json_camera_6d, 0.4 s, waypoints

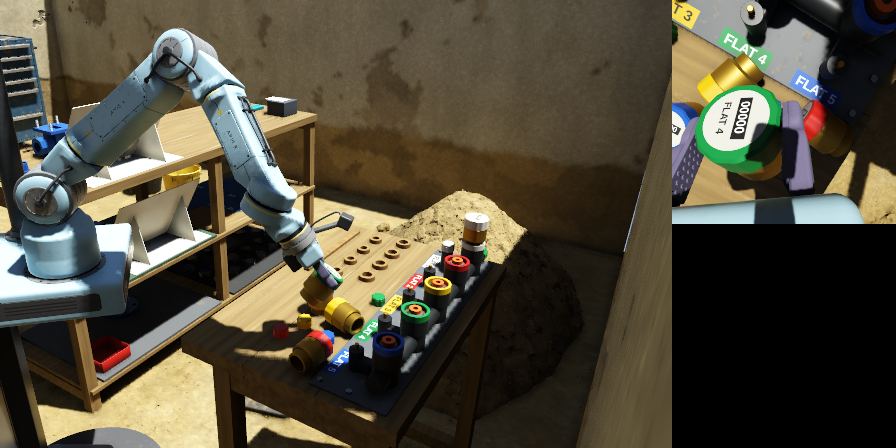R -11 106 1037, 56 77 32, 17 27 -95, 57. Base. Camera 674, 3 -91 -41
{"arm": {"position": [-0.011, 0.106, 1.037], "rotation": [0.813, -0.581, -0.026, 0.165, 0.274, -0.947], "gripper": 0.057}, "base": [0.000, 0.000, 0.000]}

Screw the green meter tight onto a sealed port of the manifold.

{"arm": {"position": [0.095, 0.091, 1.007], "rotation": [0.515, -0.824, -0.237, 0.081, 0.322, -0.943], "gripper": 0.049}, "base": [0.000, 0.000, 0.000]}
